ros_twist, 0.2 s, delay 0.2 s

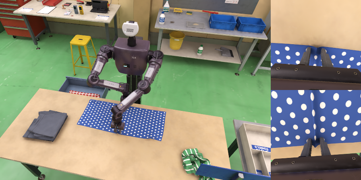R 260 -12 814, 0 0 -100, -4 -100 0, 22. L 558 -23 814, 3 0 -100, -3 -100 0, 28. Base. Camera 1370 258 2217, -69 -12 -72, -18 98 1

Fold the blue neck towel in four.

right_twist: {linear: {x: 0.000, y: 0.000, z: 0.000}, angular: {x: 0.00, y: 0.00, z: 0.00}}
right_gripper: {position: 0.016}
left_twist: {linear: {x: 0.001, y: -0.002, z: -0.001}, angular: {x: 0.00, y: 0.00, z: 0.00}}
left_gripper: {position: 0.025}
cmd_vel: {linear: {x: 0.000, y: 0.000}, angular: {z: 0.00}}
